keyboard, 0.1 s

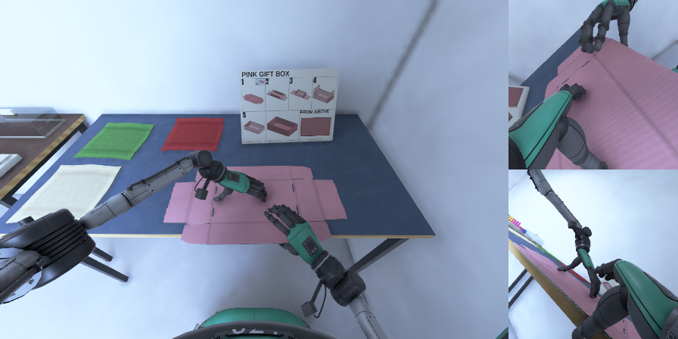R 65 545 251, -53 58 62, -37 -82 44, 96, tips 16 -14 122, 21 106 124, 4 106 125, -13 107 122, -28 104 102. L -49 577 369, 2 100 0, -100 2 0, 96, tips 15 36 106, 21 -130 107, 3 -130 108, -13 -131 104, -31 -125 83. Base. Head 0 44. Camera 575, 0 74 67, 100 0 0

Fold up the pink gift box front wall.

R> r6 s1
